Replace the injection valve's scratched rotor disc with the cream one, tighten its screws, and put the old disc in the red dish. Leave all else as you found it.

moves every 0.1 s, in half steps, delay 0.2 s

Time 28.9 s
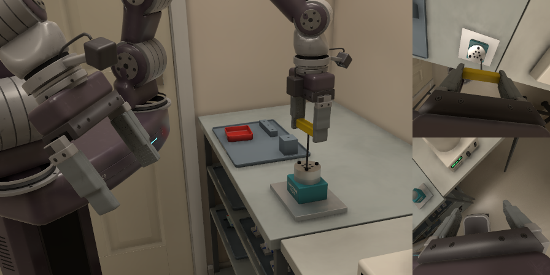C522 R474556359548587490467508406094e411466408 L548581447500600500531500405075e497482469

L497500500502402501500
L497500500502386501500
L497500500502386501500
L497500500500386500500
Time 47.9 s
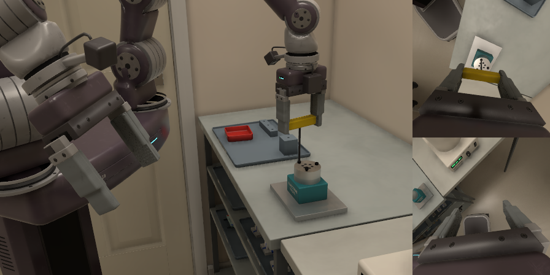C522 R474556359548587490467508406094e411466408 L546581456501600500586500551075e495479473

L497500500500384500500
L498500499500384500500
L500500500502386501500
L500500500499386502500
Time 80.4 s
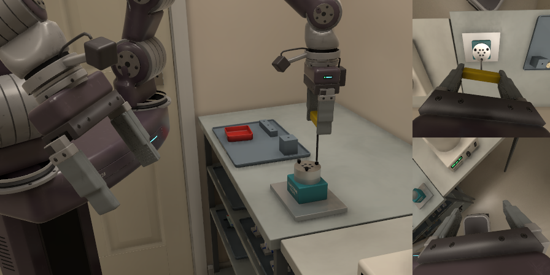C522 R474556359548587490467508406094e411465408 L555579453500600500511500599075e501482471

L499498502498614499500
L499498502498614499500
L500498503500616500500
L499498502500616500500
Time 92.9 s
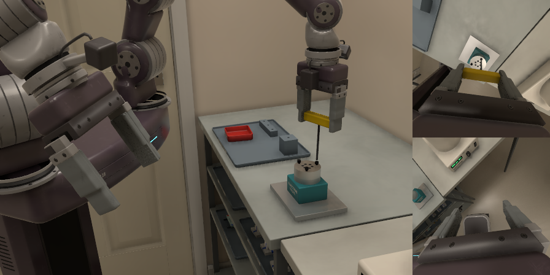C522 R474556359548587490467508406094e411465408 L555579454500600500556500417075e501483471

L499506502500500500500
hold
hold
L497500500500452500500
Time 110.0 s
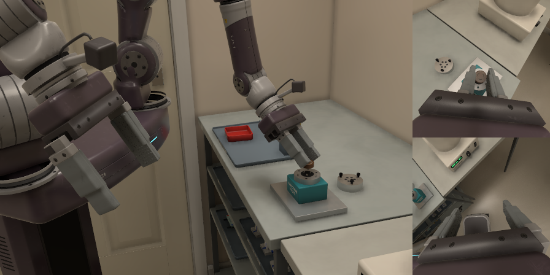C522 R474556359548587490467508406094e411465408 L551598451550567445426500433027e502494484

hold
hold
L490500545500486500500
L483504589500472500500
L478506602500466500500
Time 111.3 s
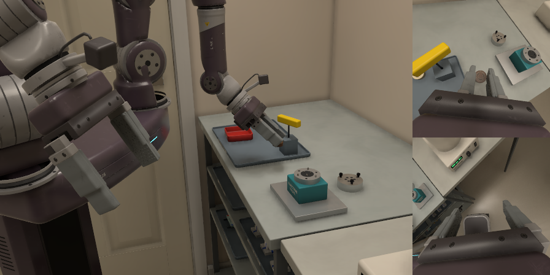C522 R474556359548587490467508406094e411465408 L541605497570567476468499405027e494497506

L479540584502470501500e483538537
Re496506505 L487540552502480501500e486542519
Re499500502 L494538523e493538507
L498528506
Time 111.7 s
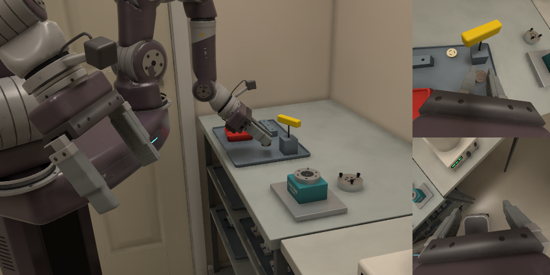C522 R474556359548587490467508406094e411466408 L537614517573567492490499401027e490505517

L498518499
L498510499
L500506500501500498513e497508498
Re501498498 Le495504494
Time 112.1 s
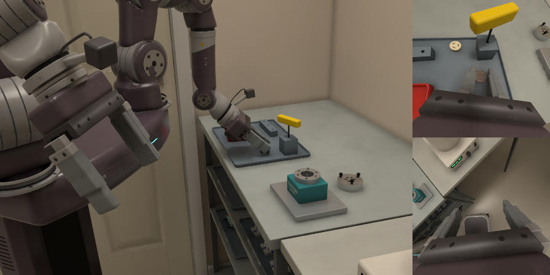C522 R474556359548587490467508406094e411466408 L536620518573568493492500400027e490511519

L498498499500500500500
hold
hold
hold
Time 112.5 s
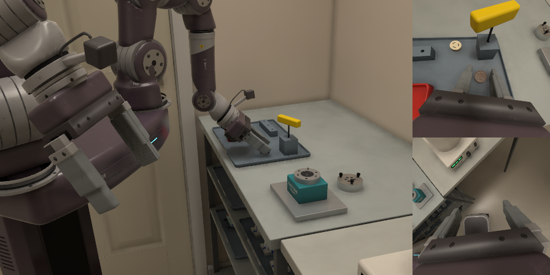C522 R474556359548587490467508406094e411466408 L536620519574567494492500400040e489512518

L500470500
L502444504501506498503
L502444528506534495500
L496458554511564491500
L495474558515578489500
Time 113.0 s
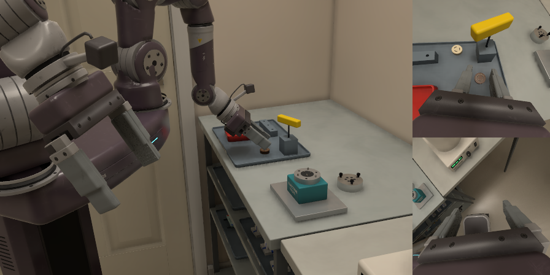C522 R474556359548587490467507406094e411466408 L536614519574567493490500401043e487507517

L501484547519582491500
L504490535523580495500
L507492525527578497500
Re499500502 L510494517531576498500e542502518
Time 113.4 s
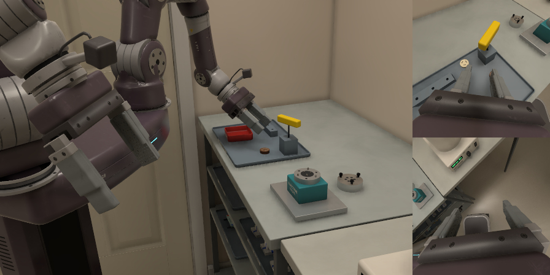C522 R474556360548587490467508406094e411466408 L536607530565565461440514421043e485506531

Re500502500 L512500514534574497500e549494513
L516504512536574498500e550496496
L520506510539574501500e547500479
L523508506542570500500e545496468
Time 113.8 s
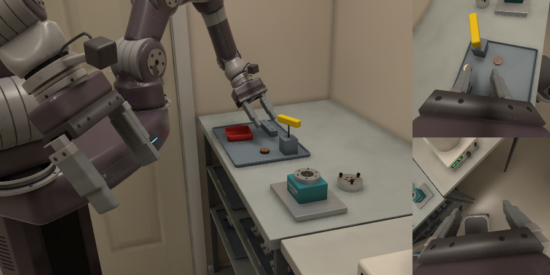C522 R474556359548587490467508406094e411466408 L538607535538575447408528473043e493506535

L524512505544568500500
L526514504547566499500
L529516504550566499500
L531516505553564499500
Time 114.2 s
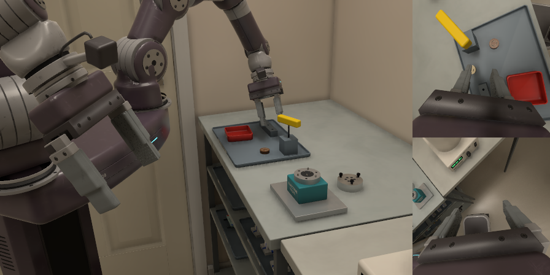C522 R474556359548587490467508406094e411466408 L544609538511591460410526534043e503506529

L529514504550558499500
L519508501531534498500
L506502499511510498500
hold
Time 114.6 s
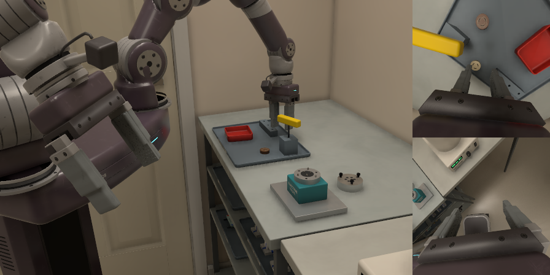C522 R474556359548587490467507406094e411466408 L551613539500600495438504579043e511504518

hold
hold
hold
hold
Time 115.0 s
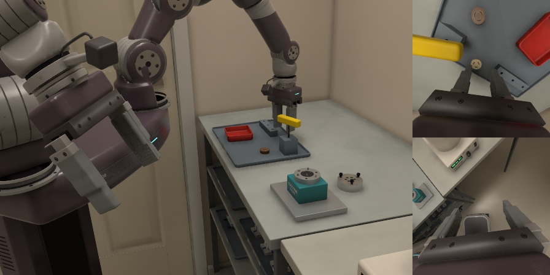C522 R474556359548587490467507406094e411466408 L552613539500600500442500582043e512504516

L496498499
hold
hold
hold
L499510484502494501495
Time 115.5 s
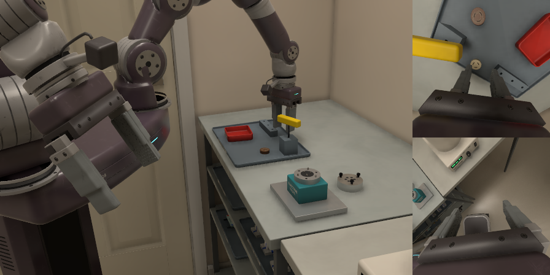C522 R474556359548587490467508406094e411466408 L552613539500600500442500581043e511504516

L499522470502488501500
L500530476500490500500
L498530489
L498522496
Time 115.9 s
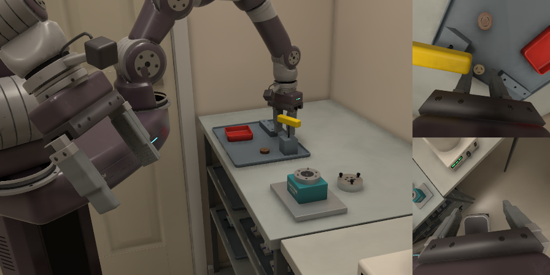C522 R474556359548587490467508406094e411466408 L552617535500600500438500578038e513505515

L498512499
hold
hold
L498498499500500500480
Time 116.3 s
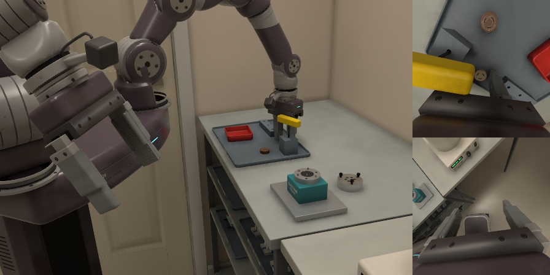C522 R474556359548587490467507406094e411466408 L552622535500600500437500578038e515509515

L498498499
hold
hold
L498494499
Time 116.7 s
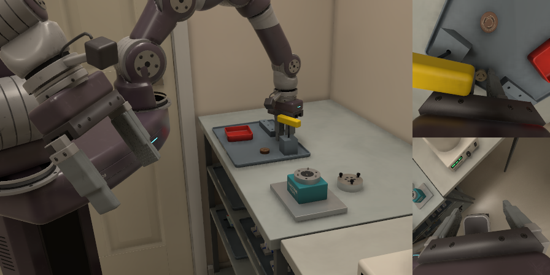C522 R474556359548587490467508406094e411466408 L552622534500600500437500578027e515509515

L498480499
L498464499
L498464499
L498472499
L500480500
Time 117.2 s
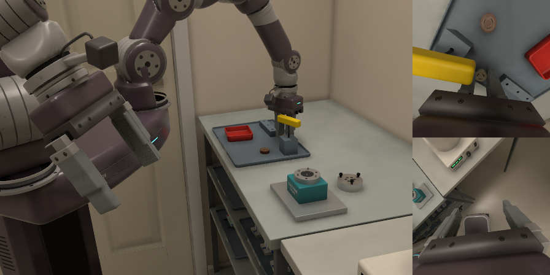C522 R474556359548587490467507406094e411466408 L552618535500600500437500578027e513506514

L498486499
L498492499
hold
hold
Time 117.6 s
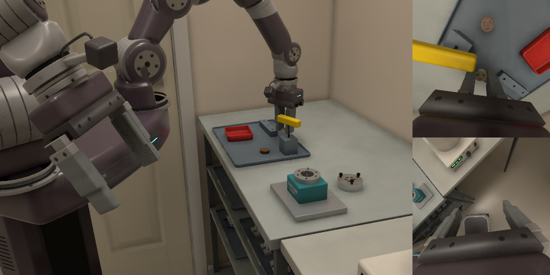C522 R474556359548587490467508406094e411466408 L552613535500600500437500578027e512503514

L520462475500502500500
L541426450500506500500
L546414439500508500500
L544420438500508500500
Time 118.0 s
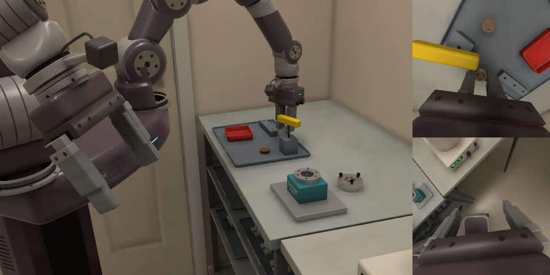C522 R474556360548587490467507406094e411466408 L554610533500600500437500578027e512501512

L532436432500510500500
L520456421498512499500
L502484408497518500500
L486506396499522502500
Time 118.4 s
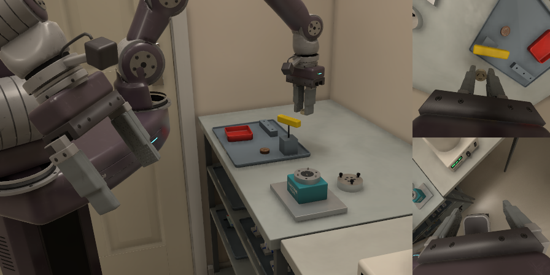C522 R474556359548587490467507406094e411466408 L563593519500600501443499582027e511494502

L478516393500522500500
L477518392498522499500
L477518392497524500500
L477520392497524500500
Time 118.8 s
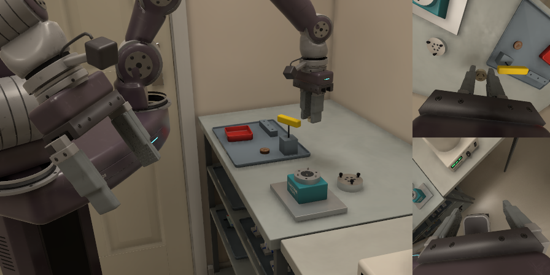C522 R474556359548587490467507406094e411466408 L562593497500600501456499590027e510491491

L478520390498524499500
L478520393498522499500
L478518403497520500500
L482514416499518502500
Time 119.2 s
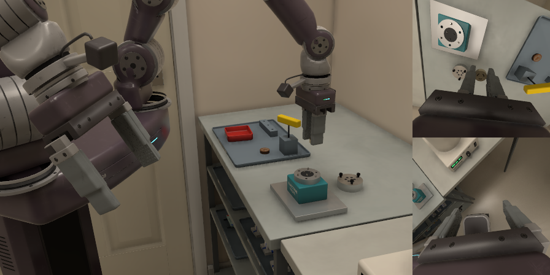C522 R474556359548587490467507406094e411466408 L557598473500600501473499596027e509491479

L488510442500512500500
L492506467498508499500
L496502485
L498500496
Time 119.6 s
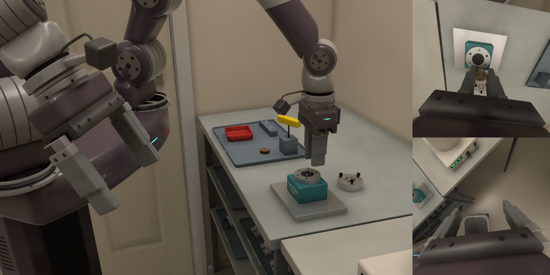C522 R474556359548587490467508406094e411466408 L554601455500600501485499599027e509493469

hold
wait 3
L499498502
L500498503
hold
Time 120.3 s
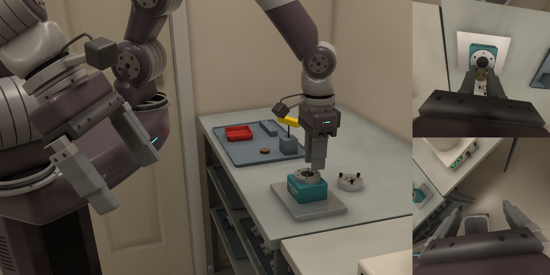C522 R474556359548587490467508406094e411466408 L554602453500600500487500599027e509494468

hold
hold
L487502498
L475506497
L472506497
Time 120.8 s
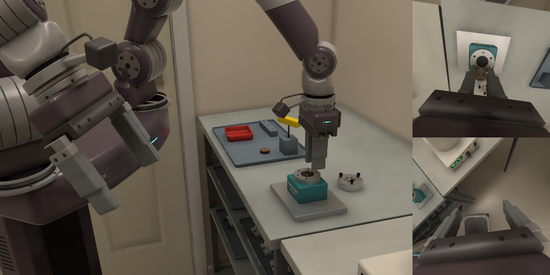C522 R474556359548587490467508406094e411466408 L554602453500600500487500599027e509494468

L474504499
L483506500
L493506500
L497506500
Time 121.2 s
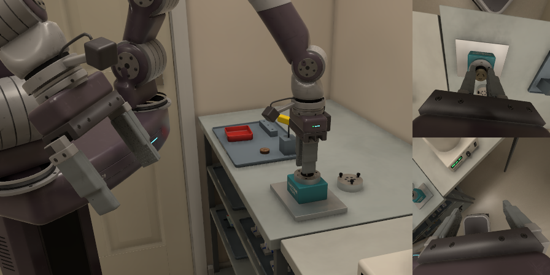C522 R474556359548587490467508406094e411466408 L548604452500600500487500599027e507493467

L499508502
L499508502
L499508502
hold
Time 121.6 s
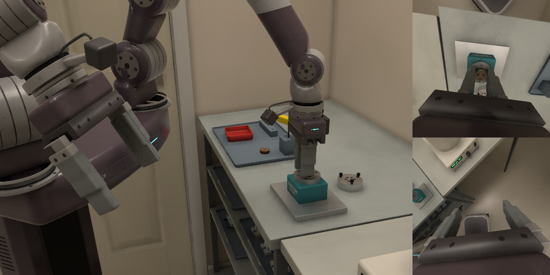C522 R474556359548587490467508406094e411466408 L548605452500600500487500599027e507494467

hold
L500504500500502500512
hold
hold
hold
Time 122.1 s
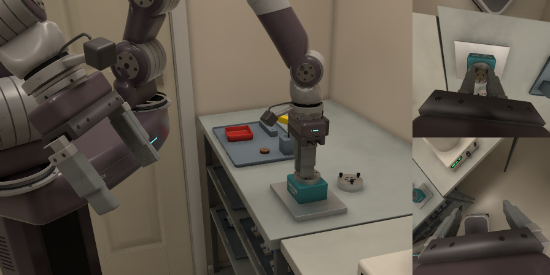C522 R474556359548587490467508406094e411466408 L548606452500600500487500599032e508494467

L499488502500500500531
L499474502
L499466502
L497464500
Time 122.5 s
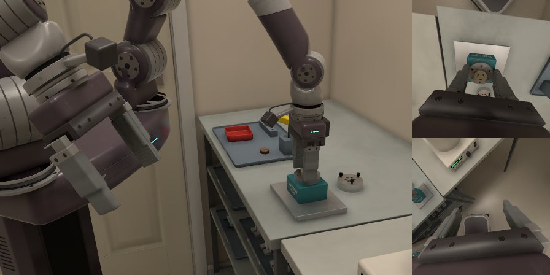C522 R474556359548587490467508406094e411466408 L548606452500600500488500599069e508494467

L497470500
L500480500
L500490500
hold
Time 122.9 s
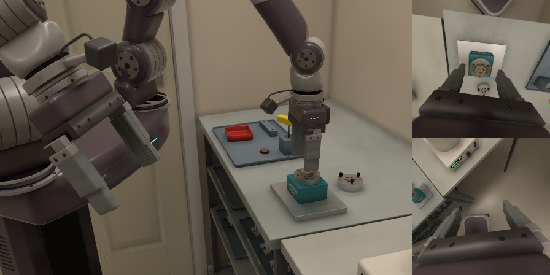C522 R474556359548587490467508406094e411466408 L548599452500600500488500599070e504490468

hold
L537504517500492500506
L577512533500486500500
L590528540500486500500
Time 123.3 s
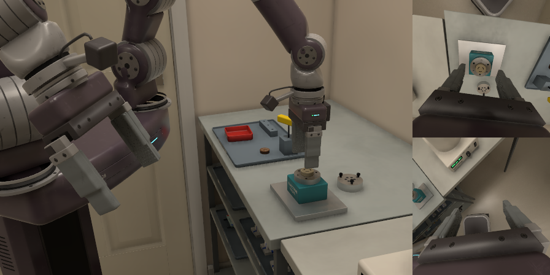C522 R474556359548587490467508406094e411466408 L548598452500600500488500599070e504489468

L588540539500486500500
L579548534501486498500
L567550531500488497500
L546538521500492497500
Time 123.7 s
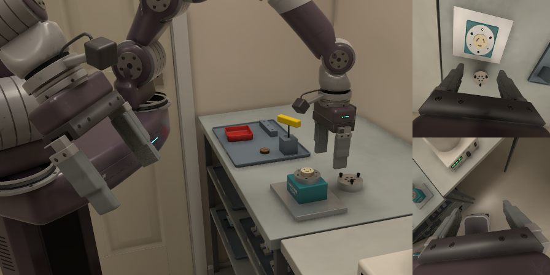C522 R474556359548587490467508406094e411466408 L566603460499600500477500597076e517500472

L528524513500494497500
L513510507
L502502501501500498500
hold
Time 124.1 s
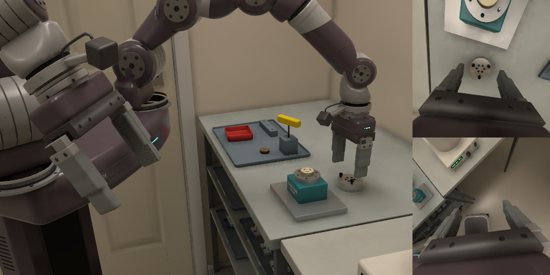C522 R474556359548587490467508406094e411466408 L577612465499600499470500595076e525511474

L497498500
L499500502500500500497
L500512500500498500497
L503526500
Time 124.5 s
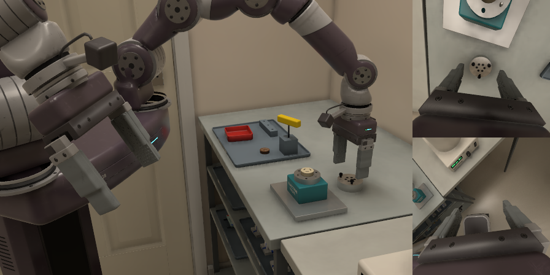C522 R474556359548587490467508406094e411466408 L578612465500600500470500595076e525511474

L501536498
L500538500
L497528500
L497514500
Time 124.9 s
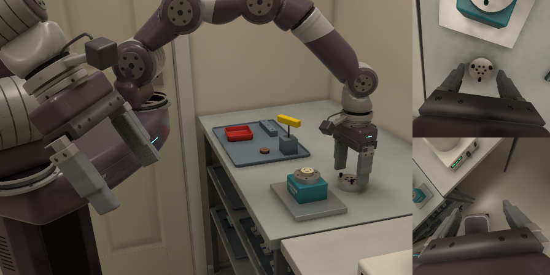C522 R474556359548587490467508406094e411466408 L578617465499600500469500595073e527516474

hold
hold
L499498502501500498475
hold
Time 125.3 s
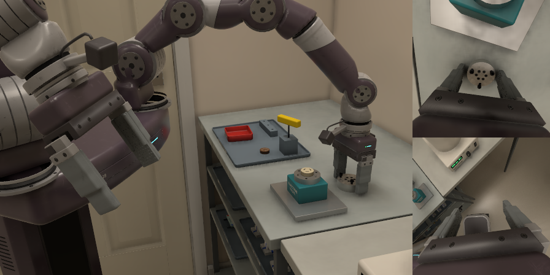C522 R474556359548587490467508406094e411466408 L578622465499600500469500595073e528518474

hold
L498498499
L498494499
L498476499
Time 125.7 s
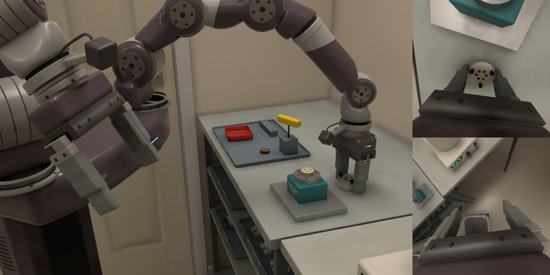C522 R474556359548587490467508406094e411466408 L579622465500600500469500595057e528518474

L500458500
L497460500
L497470500
hold
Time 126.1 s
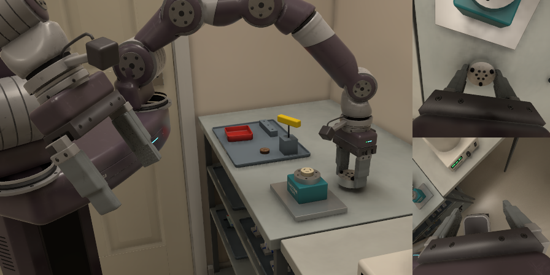C522 R474556359548587490467508406094e411466408 L579618465500600501469500595057e527515474

L500492500
hold
hold
L469460488498506499500
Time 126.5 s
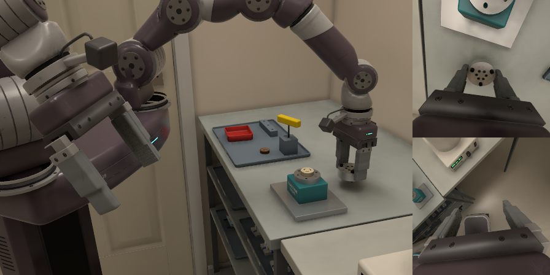C522 R474556359548587490467508406094e411466408 L578615465500600501469499595057e526513474

L441426475498510499500
L428422470500512500500
L428440470500512503500
L432462471500512503500
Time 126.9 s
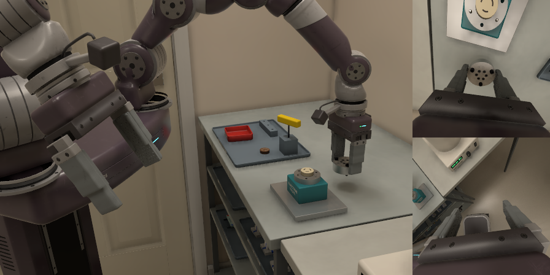C522 R475556359548587490467507406094e411466409 L573607462501600500473501596057e520504473

L434482472500512503500
L442496478499510502500
L451502482499508502500
L466502485499506502500
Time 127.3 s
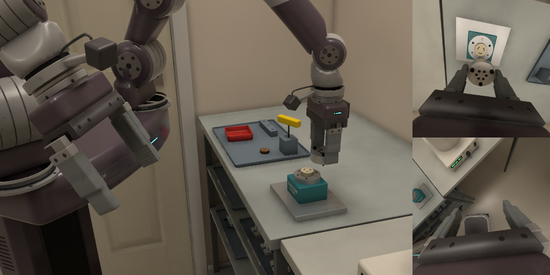C522 R474556359548587490467508406094e411466408 L558599456501600500482500598057e510493470

L479502492500504500500
L490500497
hold
hold
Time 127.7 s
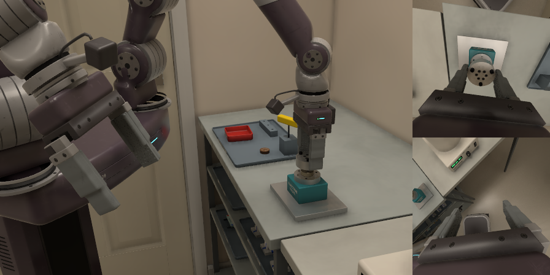C522 R474556359548587490467508406094e411466408 L550600453500600500487500599057e506491468

L497504500
L497512500
L498510499
L500504500
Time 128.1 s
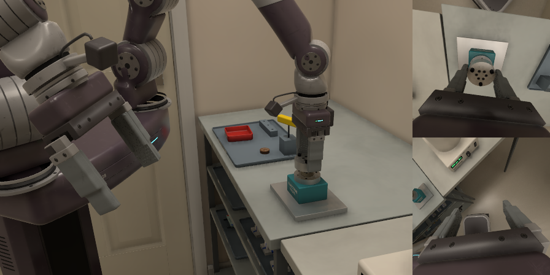C522 R474556359548587490467508406094e411466408 L550601452500600500487500599057e506492468

L499502502
L497502500
L497500500
hold
